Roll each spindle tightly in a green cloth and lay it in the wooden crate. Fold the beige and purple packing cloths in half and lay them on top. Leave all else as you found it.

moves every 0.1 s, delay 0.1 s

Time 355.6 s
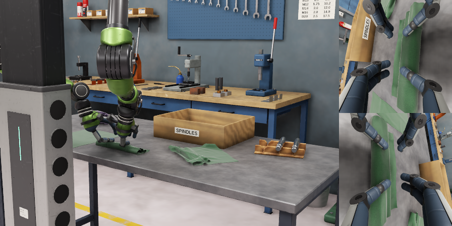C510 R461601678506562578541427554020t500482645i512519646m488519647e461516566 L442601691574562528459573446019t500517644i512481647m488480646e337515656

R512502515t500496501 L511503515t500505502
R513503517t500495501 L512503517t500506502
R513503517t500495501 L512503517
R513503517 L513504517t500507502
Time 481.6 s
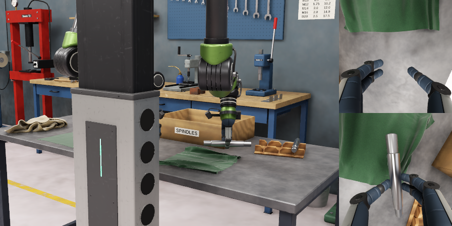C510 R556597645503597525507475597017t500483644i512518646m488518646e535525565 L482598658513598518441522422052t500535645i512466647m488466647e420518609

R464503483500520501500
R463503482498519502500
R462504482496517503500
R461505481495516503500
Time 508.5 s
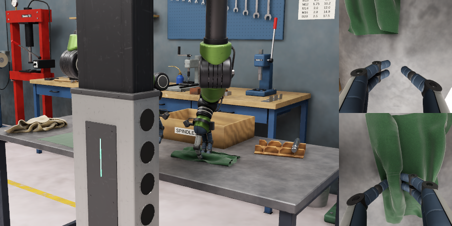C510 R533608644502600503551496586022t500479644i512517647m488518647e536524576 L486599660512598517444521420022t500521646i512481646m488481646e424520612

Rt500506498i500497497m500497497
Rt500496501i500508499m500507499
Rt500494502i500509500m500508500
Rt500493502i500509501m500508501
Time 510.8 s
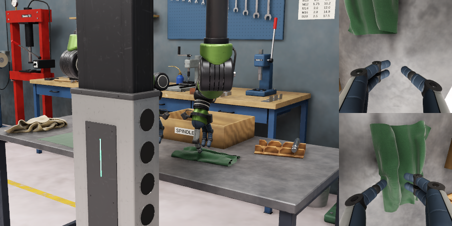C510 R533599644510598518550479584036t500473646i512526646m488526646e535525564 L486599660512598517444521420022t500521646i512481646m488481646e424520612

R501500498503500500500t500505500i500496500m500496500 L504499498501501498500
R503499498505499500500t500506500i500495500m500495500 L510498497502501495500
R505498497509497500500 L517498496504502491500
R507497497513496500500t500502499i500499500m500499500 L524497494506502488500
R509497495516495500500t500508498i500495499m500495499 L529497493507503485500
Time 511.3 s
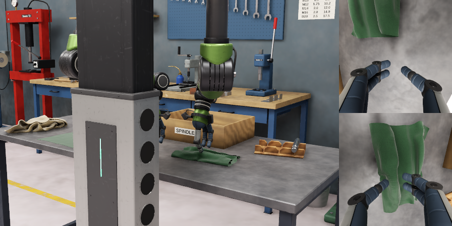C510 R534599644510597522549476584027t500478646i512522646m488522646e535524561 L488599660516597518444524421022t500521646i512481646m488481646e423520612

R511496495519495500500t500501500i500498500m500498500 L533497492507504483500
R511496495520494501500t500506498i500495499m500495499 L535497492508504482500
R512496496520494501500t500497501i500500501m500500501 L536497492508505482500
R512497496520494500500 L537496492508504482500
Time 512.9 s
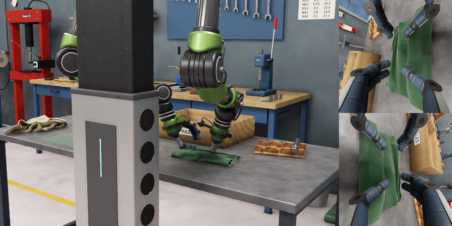C510 R545598641498562578535427559023t500479646i512520647m488520647e522519534 L525598653570562535465573441022t500521646i512481646m488481646e416519621

R500509499 L500509500
L499506499
R500503499 L499503499
hold
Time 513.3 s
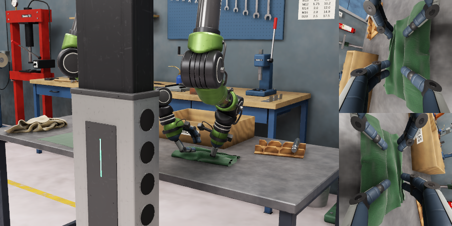C510 R545601642498562579535427558021t500481645i512520647m488520647e523519535 L526601653570562535465573441021t500519645i512481646m488481646e417519622

Rt500497501 Lt500503500
Rt500496501
hold
Rt500495501 Lt500504501
R500501501t500494501 L500501501t500505501
R501502503 L502501504
R504502507 L504501508t500505502
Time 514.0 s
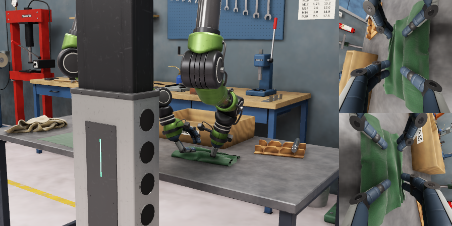C510 R545601642498562579535427558021t500482645i512520647m488520647e523519535 L526601653570562535465573441021t500519645i512481646m488481646e417519622

R507503511t500494502 L507502512t500505502
R509503515 L509502516t500505502
R511503518t500493502 L510503518
R511504518 L511504519501500500500
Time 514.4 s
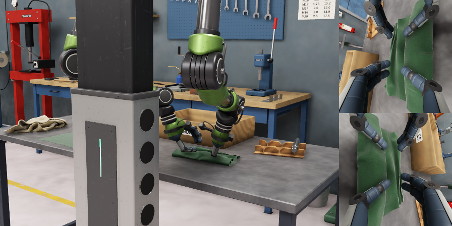C510 R547601644498562578535427559022t500481645i512520647m488520647e524520538 L527601656570562534465573441022t500520645i512481646m488481646e420520621

R511504519 L511504519t500505501
R511504518 L511504518
R511504518t500493502 L511503518
R511504517 L511503518
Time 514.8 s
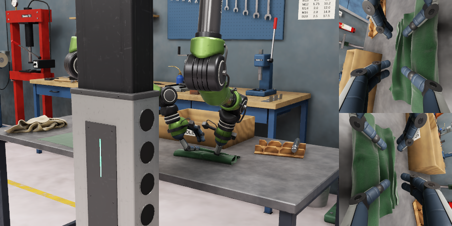C510 R550601651498562578535427559023t500480645i512520647m488520647e526522544 L531601662570562534464573441023t500521646i512481646m488481646e425522621

R511503517 L511502518
R510503515 L510502516
R508502513t500497500 L508502513t500501500
R506502508t500499500 L506501509
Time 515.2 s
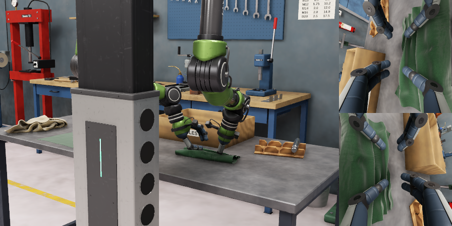C510 R554602656498563578535428559027t500476647i512520647m488520647e528523550 L534602668570563534464572441025t500523646i512481646m488481646e430523622

R503501504t500500499 Lt500499500
Rt500501499
Rt500502499 Lt500497499
Rt500502499
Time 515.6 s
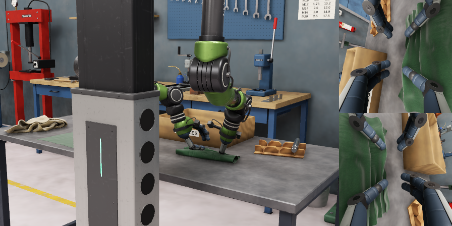C510 R556602659498562578535427559027t500476646i512520647m488520647e529524552 L536602670570562535464573442025t500523646i512481646m488481646e432523623

hold
R499499500t500502500 L499499500
R499496499 L499496499
R498492498 L498492498
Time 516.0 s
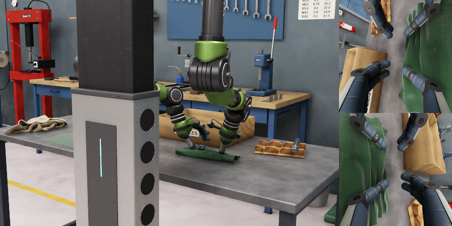C510 R556602659498562578535427559024t500478645i512520647m488520647e529524552 L536602670570562535465573442023t500521645i512481646m488481646e432523623

R497487496t500501500 L497487495
R495485492 L495485492
R492488487 L492488487
R490493483 L490493484
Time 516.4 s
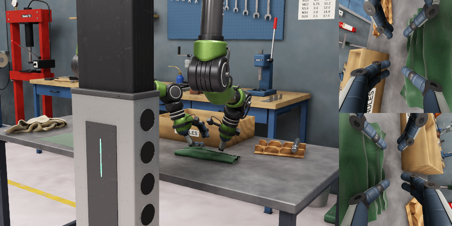C510 R555598657498562578535427559023t500479646i512520647m488520647e528523550 L535598669570562535464573442023t500521645i512481646m488481646e430523622

R488498481 L488498481
R488501481 L488500480
R490505484 L490505484
R493508489 L493509488
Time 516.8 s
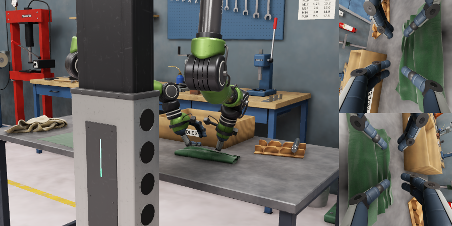C510 R552597652498562578535427559023t500479646i512520647m488520647e526522544 L532597664570562535465573442023t500521645i512481646m488481646e425522621

R496511493 L497511494
R499510498 L498510497
R501507502 L501507502
R503503505 L503504505
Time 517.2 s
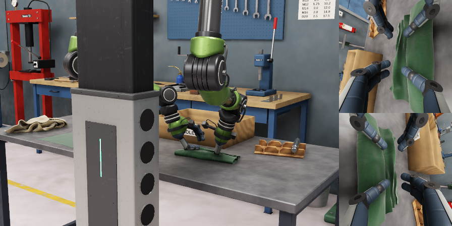C510 R550600649498562578535427559023t500479646i512520647m488520647e525521542 L530600661570562535465573442023t500521645i512481646m488481646e423521621

R506502509 L506503510
R508502513 L508502513t500502501
R510503516t500497501 L510502517
R511503518 L511502518t500503501
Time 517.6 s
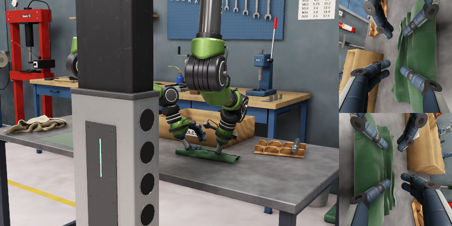C510 R551601652498562578535427559021t500482645i512520647m488520647e526522545 L532601663570562535465573442021t500519645i512481646m488481646e426522621

R511503518t500496501 L511502518
R511502518 L511502518
R511502518t500496501 L510501518
R511502517 L511501518
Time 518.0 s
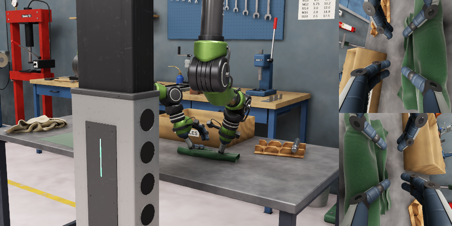C510 R555602658498562578535427559022t500480646i512520647m488520647e529523551 L535602669570562535464573441022t500521646i512481646m488481646e431523622

R511501517t500497500 L510501518
R510500517 L511501518
R508500515 L509500515
R506499512t500501500 L507500511
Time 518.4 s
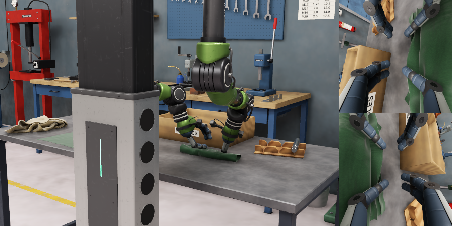C510 R559602664498562578535427559026t500477646i512520647m488520647e531524557 L539602676570562535464573441025t500523646i512481646m488481646e437524624

R504499507t500502500 L504500506t500498500
Rt500503500
hold
Lt500497499
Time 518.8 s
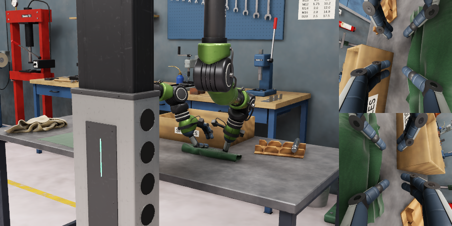C510 R560602666498562578535427559024t500478646i512520647m488520647e533524560 L541602678570563534464573441024t500523646i512481646m488481646e439524626

hold
Lt500497499
hold
R499497499t500492500i500507500m500507500 L499497500t500507499i500491500m500491500
R499493499t500490500i500509500m500509500 L499493500t500510499i500490500
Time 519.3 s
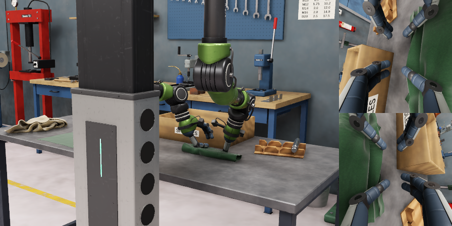C510 R560602666498562578535427559023t500479646i512520647m488520647e533524560 L541602678570562535464573441023t500521646i512481646m488480646e439524626

R498488497499500501500 L498488498499500500500t500510499m500492500
R497485495497500502500 L497485495497500501500t500508499
R495486491494500504500 L495486491493500504500t500502500
R493491488489501507500 L493491489489501507500t500499501
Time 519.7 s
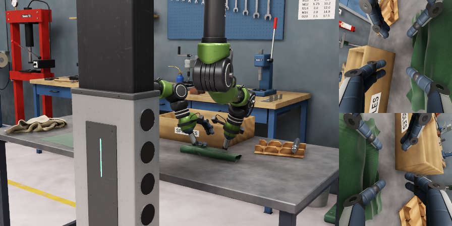C510 R560599666497563577536429560041t500470646i512528647m488528647e532524559 L540599677570563534464572440043t500532645i512471646m488472647e438524625

R492497485485501509500 L492496487485501509500
R492501484483501511500 L491500486483501510500
R491502484482501511500 L491502485482501511500t500499500
R491502484482501511500 L491503484482501511500
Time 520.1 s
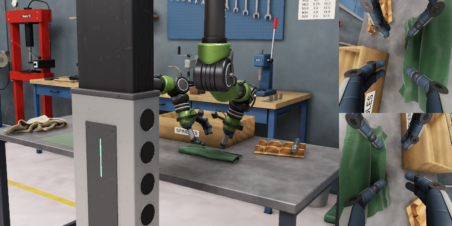C510 R557598661491574566543443570042t500470646i512529647m488529647e533524560 L537598673563574522457557430042t500531646i512471646m488471647e440524626

R491502484483501511500 L491503485483501511500
R491503484484501510500 L491502486484501510500
R493502487486500509500 L493502487486501509500
R494502489488500507500 L494502490489501507500
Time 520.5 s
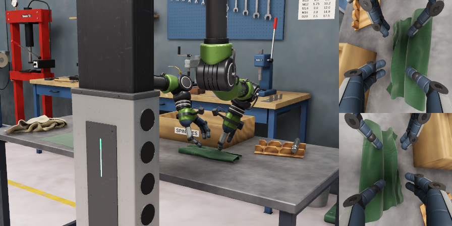C510 R554599656483584551550462578042t500470646i512529647m488529647e535525565 L534599668554584506451537422042t500530645i512471646m488471647e444524629

R496500493492500505500 L496501493492501505500
L497500496
hold
hold
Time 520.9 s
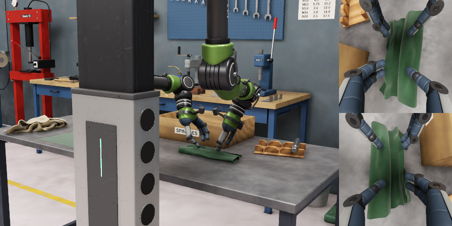C510 R553600653478587544552472581042t500470646i512529647m488529647e537524568 L533600666549587498448528419042t500530645i512471646m488471647e447525631

hold
hold
R498498498500502500500t500497500i500504500m500504500 L499498499500502500500t500504500i500496500m500495500
R496497495500504500500t500489500i500511500m500511500 L498496498500503500500t500511500i500489500m500489500
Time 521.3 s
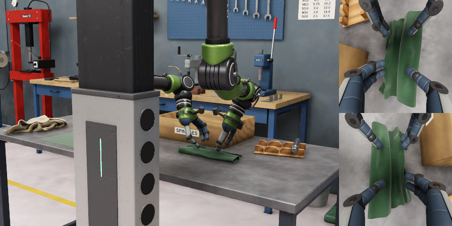C510 R553599653478587544552473581042t500470646i512529647m488529647e537524568 L533599665549587498448527419042t500530645i512471646m488471647e447525631

R493496491 L495496494499503501500
R491498488498502501500 L492498490
R490501487497501502500 L491502487497501502500
R490506487496500503500 L491506487496500503500
